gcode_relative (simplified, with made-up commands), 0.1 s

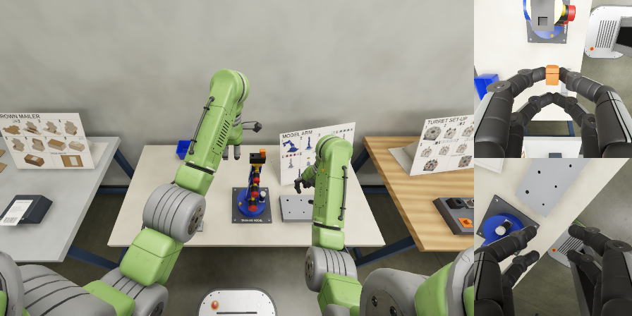R 467 -274 299, -1 0 -100, -78 -63 1, 38, tips 18 -27 146, 18 27 147, -18 26 147, -18 -27 146. L 535 15 453, -1 1 -100, -100 0 1, 8, tips 18 10 146, 18 -13 146, -18 -5 145, -18 5 145. Base. Head 0 52. Camera 109 -1 982, 61 0 -79, -1 -100 0

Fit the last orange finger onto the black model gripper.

T1 G91 G1 X0.0 Y0.0 Z0.0 A0.0 B0.0 C0.0 S38.4
T2 G91 G1 X3.6 Y-14.8 Z6.0 A0.0 B-0.6 C-0.3 S0.0
